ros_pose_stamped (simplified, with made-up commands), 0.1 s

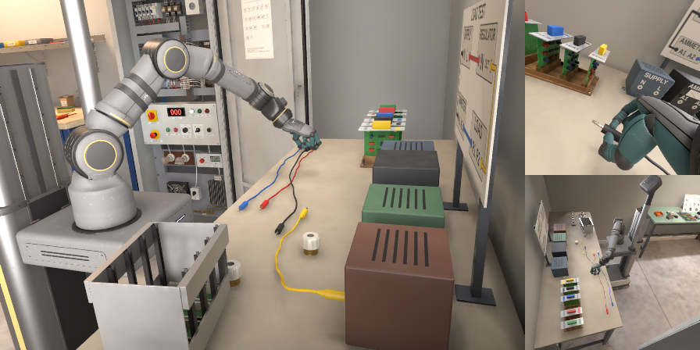R 427 465 65, 12 37 -92, 95 -31 0, 2, tips 15 28 90, 16 47 92, 5 38 51. Base. Camera 682 -672 372, -32 90 -31, 95 32 -7
pose: {position: {x: 0.4269, y: 0.4654, z: 0.0652}, orientation: {x: -0.792, y: -0.576, z: -0.161, w: 0.119}}
gripper: {position: 0.0020}
thumb: {thumb_x: 0.0148, thumb_y: 0.0279, thumb_z: 0.0902}
index: {index_x: 0.0155, index_y: 0.0470, index_z: 0.0917}
middle: {middle_x: 0.0054, middle_y: 0.0381, middle_z: 0.0514}
base: {forward: 0.0000, left: 0.0000, turn_left: 0.000}

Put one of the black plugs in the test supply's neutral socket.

pose: {position: {x: 0.4180, y: 0.4598, z: 0.0725}, orientation: {x: -0.810, y: -0.553, z: -0.162, w: 0.110}}
gripper: {position: 0.0004}
thumb: {thumb_x: 0.0168, thumb_y: 0.0459, thumb_z: 0.0793}
index: {index_x: 0.0189, index_y: 0.0300, index_z: 0.0788}
middle: {middle_x: 0.0057, middle_y: 0.0382, middle_z: 0.0524}
base: {forward: 0.0001, left: 0.0000, turn_left: 0.000}
